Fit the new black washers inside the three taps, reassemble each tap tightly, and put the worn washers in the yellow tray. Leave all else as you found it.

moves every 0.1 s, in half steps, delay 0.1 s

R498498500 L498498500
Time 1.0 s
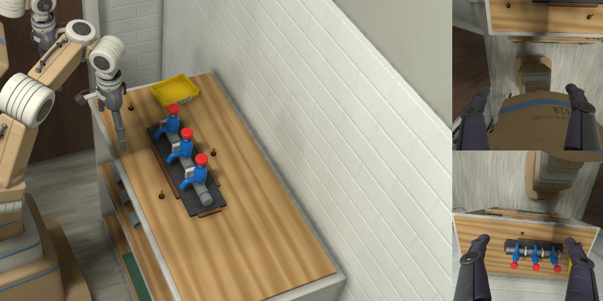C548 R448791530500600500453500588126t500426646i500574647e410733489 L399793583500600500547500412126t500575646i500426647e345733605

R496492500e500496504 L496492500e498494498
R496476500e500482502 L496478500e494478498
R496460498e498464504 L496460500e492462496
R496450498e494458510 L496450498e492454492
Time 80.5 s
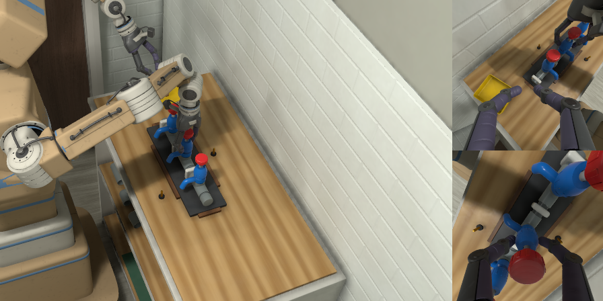C548 R498849572500600501555500583037t500472646i500525647e465764527 L469822623554582479464499407019t500518646i500482646e388751669

Rt500516495i500479493
Rt500531487i500460479
Rt500540479i500449466
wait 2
R498496498500506500500
R498496498500514500500
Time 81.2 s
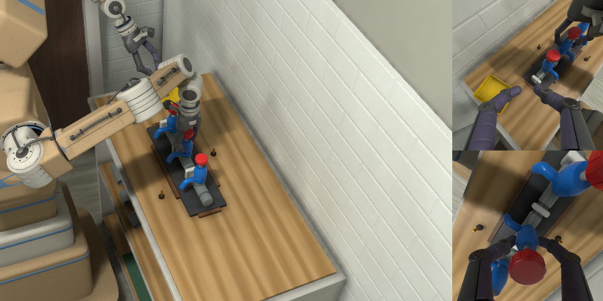C548 R498849572500600500556500583031t500475645i500523646e465764527 L469822623554582479464499407019t500518646i500482646e388751669

R498496498500516500500
R498496498500516500500
R498496498500518500500
R498496498500518498500
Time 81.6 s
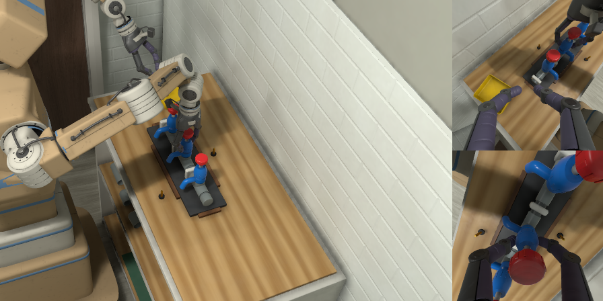C548 R498849572500600500565500576031t500475645i500523646e466765527 L469822623554582479464499407019t500518646i500482646e388751669

R498496498500516498500
R498496498500516500500
R498496498500518500500
R498496498500518500500
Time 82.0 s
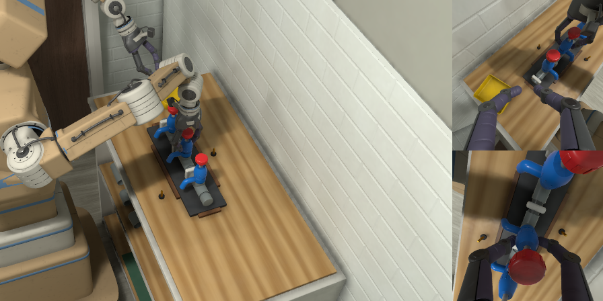C548 R498849572500600500574500568031t500475645i500522646e466766527 L469822623554582479464499407019t500518646i500482646e388751669

R498496498500516500500
R498496498500516500500
R498496498500518500500
R498496498500518500500
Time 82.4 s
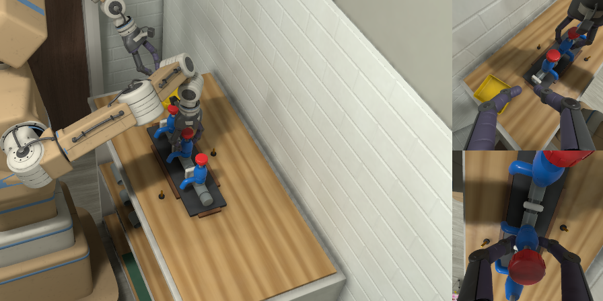C548 R498849571500600500581500558031t500475645i500522646e466767527 L469822623554582479464499407019t500518646i500482646e388751669

R498496498500516500500
R498496498500516500500
R498496498500518500500
R498496498500518498500
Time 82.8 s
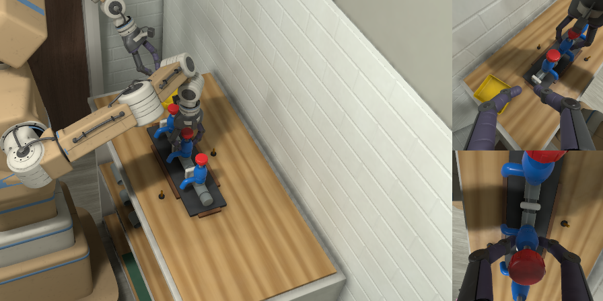C548 R498849571500600500588500548031t500475645i500522646e466768528 L469822623554582479464499407019t500518646i500482646e388751669

R496496498500516498500
R496496498500516500500
R498496498500518500500e496500506
R498496498500518500500
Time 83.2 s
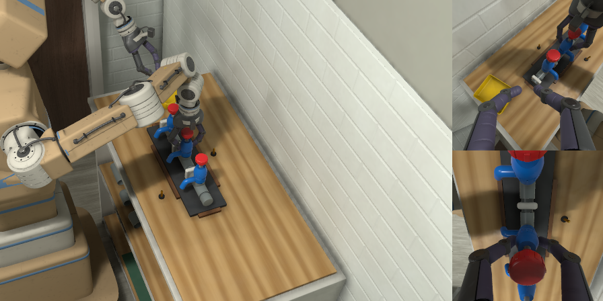C548 R498849571500600500593500537031t500475645i500522646e466768528 L469822623554582479464499407019t500518646i500482646e388751669

R498496498500518500500
R498496498500516500500
R498496498500510500500
hold
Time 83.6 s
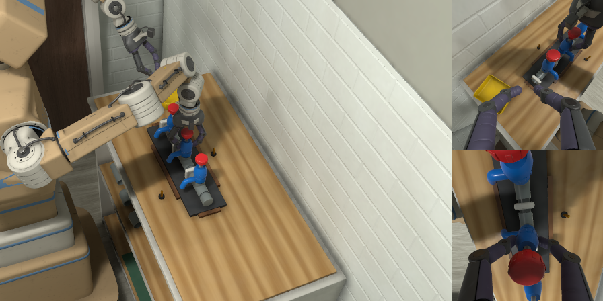C548 R498849571500600499596500526031t500475645i500522646e466768528 L469822623554582479464499407019t500518646i500482646e388751669

hold
R496496498502508500500
R496496498502516500500
R498496498500518500500
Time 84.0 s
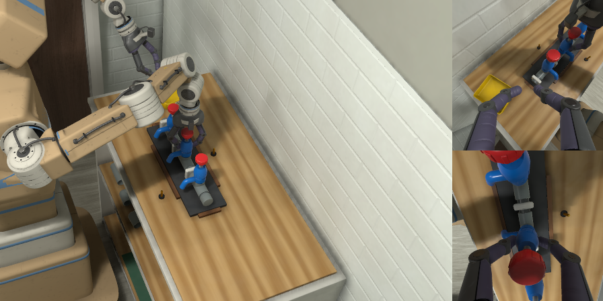C548 R498849571500600500597500523031t500475645i500523646e466768528 L469822623554582479464499407019t500518646i500482646e388751669

R498496498500518500500
R496496498500518500500
R498496498500518500500
R498496498500520500500
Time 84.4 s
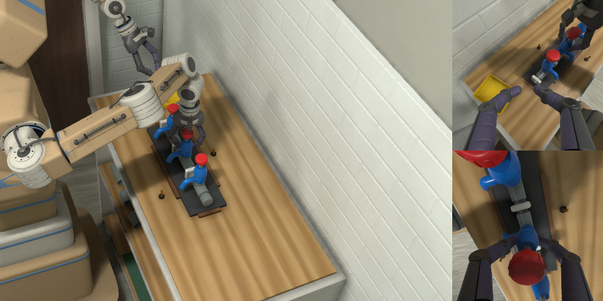C548 R498849571500600500599500511031t500475645i500523646e466769528 L469822623554582479464499407019t500518646i500482646e388751669

R496496498500520500500
R496496498500518500500
R498496498500518500500
hold
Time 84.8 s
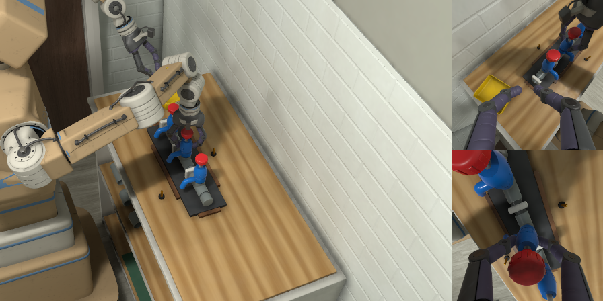C548 R498849571500600500600500499031t500475645i500523646e466770528 L469822623554582479464499407019t500518646i500482646e388751669

hold
hold
R496498498500500500500
hold
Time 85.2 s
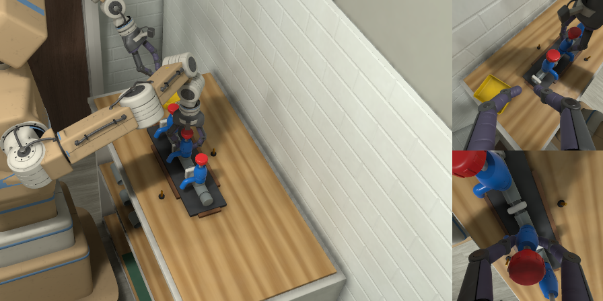C548 R498849571500600500600500497031t500475645i500523646e466770528 L469822623554582479464500407019t500518646i500482646e388751669

hold
hold
R498496498t500525490i500465483
R498494498500506500500t500504499i500493499
Rt500498500i500501500
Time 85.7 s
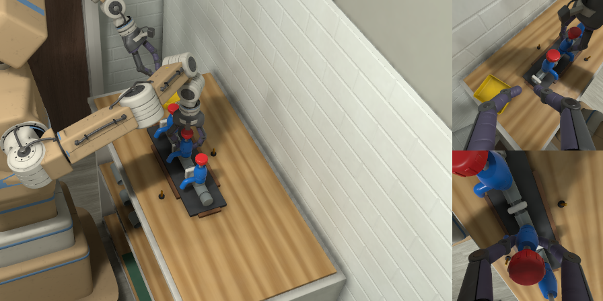C548 R498849571500600500600500498032t500475645i500523646e466770528 L469822623554582479464499407019t500518646i500482646e388751669

R496496498502500498500t500497500i500504500
R496498498500488500500t500497500
R496498496500474500500
R496498496500448500500t500499500i500503500
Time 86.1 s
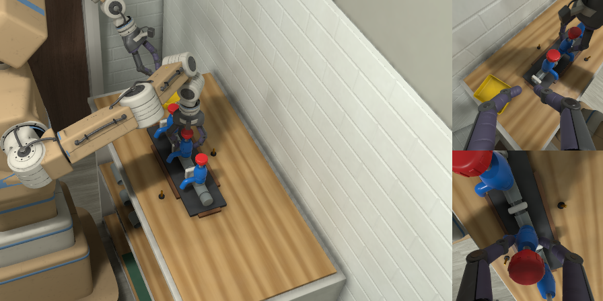C548 R498849572500600500600500501038t500471645i500526646e466770528 L469822623554582479464499407019t500518646i500482646e388751669

R498498496500426500500
R496496496500416500500i500503500
R496496496500414500500
R496498496500418500500
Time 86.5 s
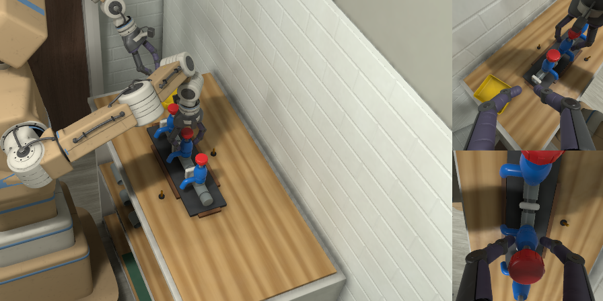C548 R498849572500600500584500554043t500470646i500529646e466768528 L469822623554582479464499407019t500518646i500482646e388751669

R498498498502426500500e494486502
R498498496502456500500
R498498496500486500500t500499501
R498498498500498500500
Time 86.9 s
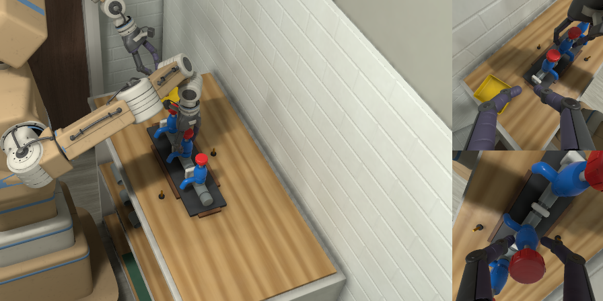C548 R498849571501600500555499584043t500470646i500530646e465764527 L469822623554582479464499407019t500518646i500482646e388751669

R496498498
hold
hold
Rt500506500i500495501
Ri500490501
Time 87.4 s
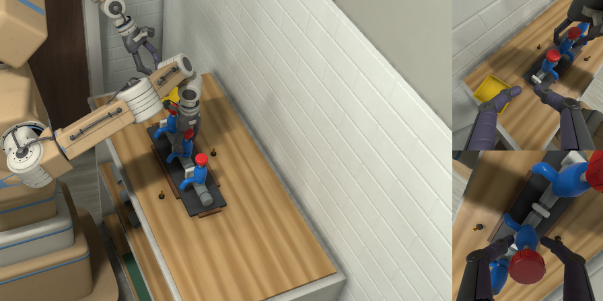C548 R498849572500600500554500584044t500469646i500530646e465764527 L469822623554582479464499407019t500518646i500482646e388751669

Rt500506499i500496500
Rt500501500i500494500
Rt500510497i500488496
Rt500525491i500466485
Rt500538481i500451469
Rt500540478i500448464
Rt500540478i500448464
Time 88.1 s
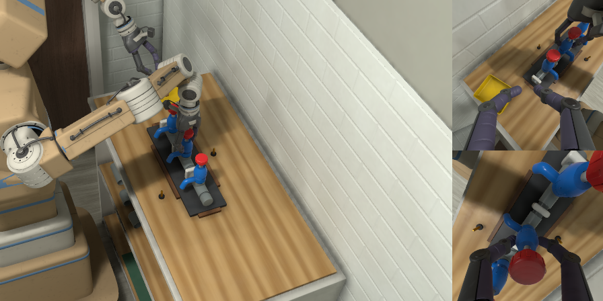C548 R497849571500600500554500584031t500475646i500523646e465764527 L469822623554582479464499407019t500518646i500482646e388751669

hold
hold
R498496498500508500500
R498496498500514500500
R498496498500516500500
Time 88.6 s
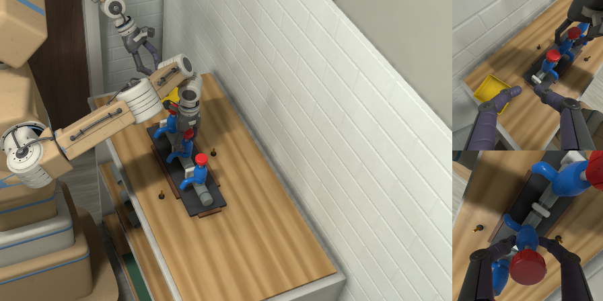C548 R497849571500600500557500582031t500476646i500523646e466765527 L469822623554582479464499407019t500518646i500482646e388751669

R498496498500518500500
R498498498500500500500
hold
hold
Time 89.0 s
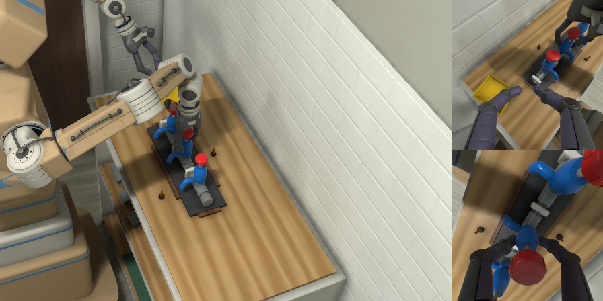C548 R497849571500600500558500581031t500476646i500523646e466765527 L469822623554582479464500407019t500518646i500482646e388751669

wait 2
Rt500537480i500449467
Rt500519493i500472489
Rt500499500i500500501
Rt500498500i500502500
Rt500497500i500504500
R496498496t500493500i500509500
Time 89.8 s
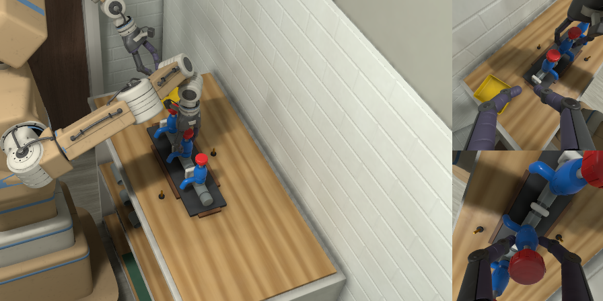C548 R498849572500600500559500581037t500472646i500525647e466765527 L469822623554582479464499407019t500518646i500482646e388751669

Rt500492500i500510500
Rt500495500i500506500
Rt500499500
R498490498500502500500
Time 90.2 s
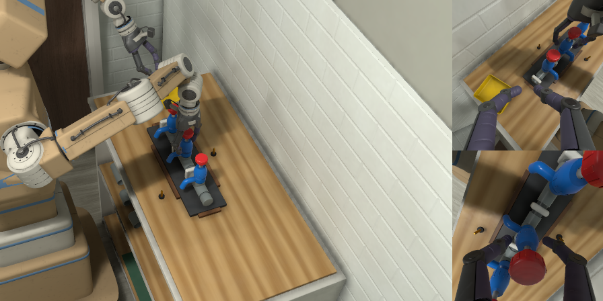C548 R497849572500600500559500580052t500465646i500534647e466765527 L469822623554582479464499407019t500518646i500482646e388751669

R498476498500506500500
R498462496500524500500
R496456496500550500500
R496452498500568500500e484484514
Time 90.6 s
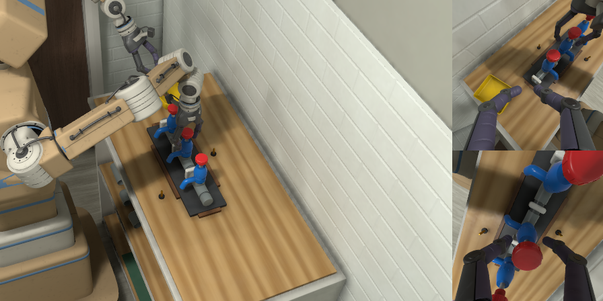C548 R498844572500600500569500572051t500466646i500534647e465763527 L469822623554582479464499407019t500518646i500482646e388751669

R496454496500576500500e484484514
R496454496500578500500e482486516
R496458496500576500500e480488522
R498460496500568500500e482490518
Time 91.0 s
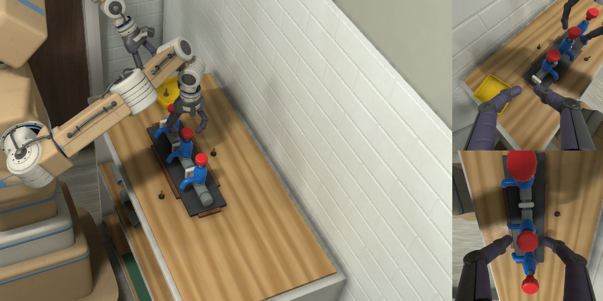C548 R497834572500600500597500525051t500466646i500534647e462759529 L469822623554582479464499407019t500518646i500482646e388751669

R496462496500554500500e482494522
R496468496500538500500e482496522
R496474496500518500500e484494516
R496484496500506500500e490496510
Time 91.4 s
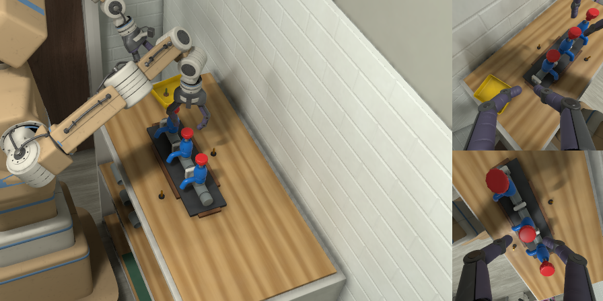C548 R498827572500600500599500490051t500466646i500534647e458757532 L469822623554582479464499407019t500518646i500482646e388751669

R496492496
hold
hold
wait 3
R496500492
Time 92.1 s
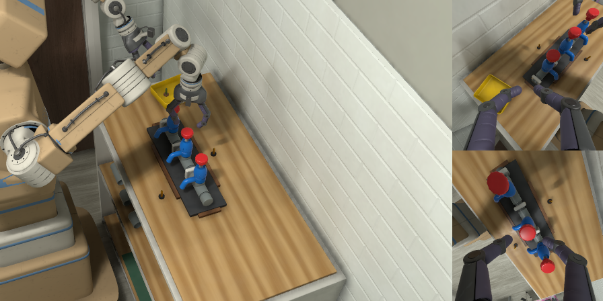C548 R497825572500600500599500489051t500466646i500534647e457755532 L469822623554582479464499407019t500518646i500482646e388751669

hold
R496500494
hold
hold
B500502500
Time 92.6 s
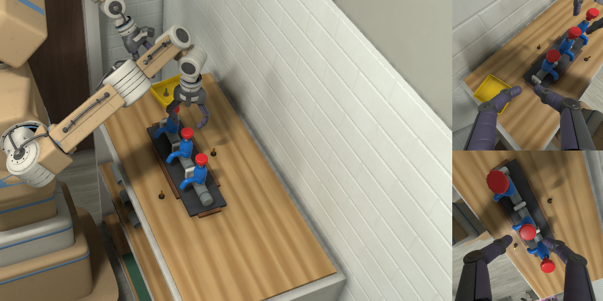C548 R497826571500600500599500489051t500466646i500534647e458755532 L469822623554582479464499407019t500518646i500482646e388751669

B500511500
B500526500
B500540500
B500547500
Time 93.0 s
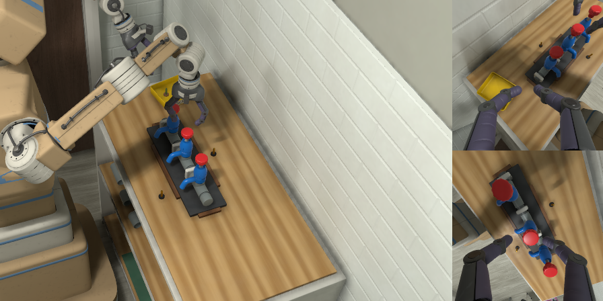C548 R496826575500600500599500489051t500466646i500534647e456755536 L467822626553582480464500407019t500518646i500482646e386751674

B500546500
B500536501
B500521501
hold
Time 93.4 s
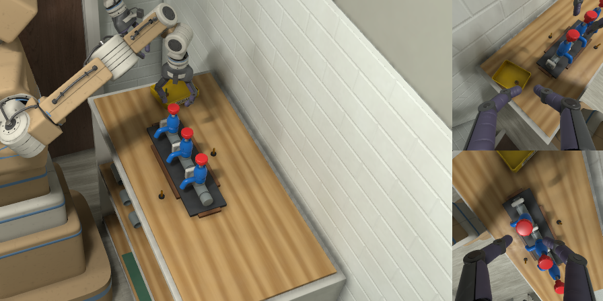C548 R487826594500600499599500489051t500466646i500534647e448755553 L459822645554582479464499407019t500518646i500482646e378751691

hold
hold
hold
hold
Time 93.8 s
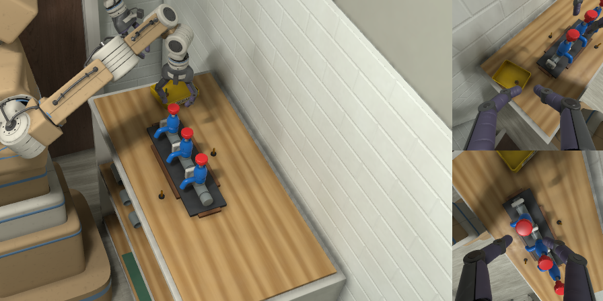C548 R487826594500600500599500489051t500466646i500534647e448755554 L459822645554582479464500407019t500518646i500482646e378751692

hold
hold
hold
hold
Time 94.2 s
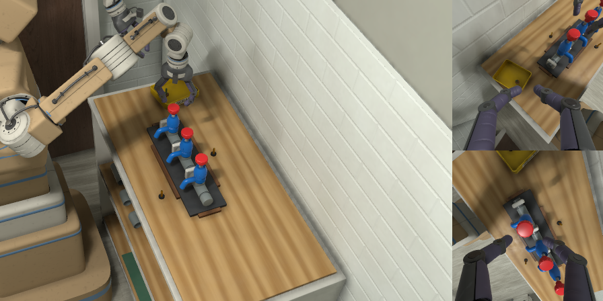C548 R487826594500600500599500489051t500466646i500534647e448755554 L458822646554582479464499407019t500518646i500482646e377751692

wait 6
R494508500
R492520504
R490540506
R490556504500498500500
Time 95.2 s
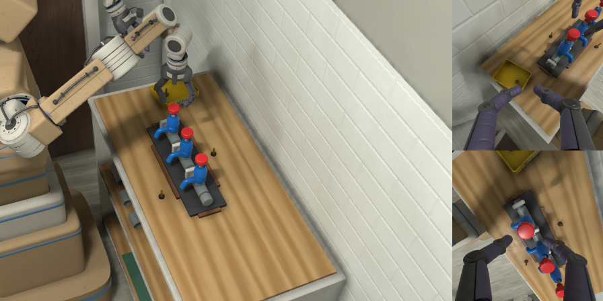C548 R487828595500600500599500489051t500466646i500534647e448756555 L458822646554582479464499407019t500518646i500482646e377751692

R494566500
R496566498502498500500
R496558496
R498544496
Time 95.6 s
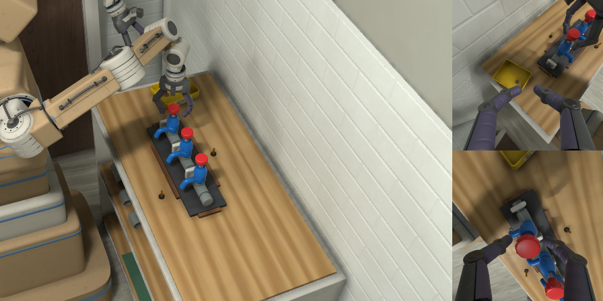C548 R486842596500600500600500490051t500466646i500534647e453764553 L458822646554582479464499407019t500518646i500482646e377751692

R498530496
R496518498
hold
hold
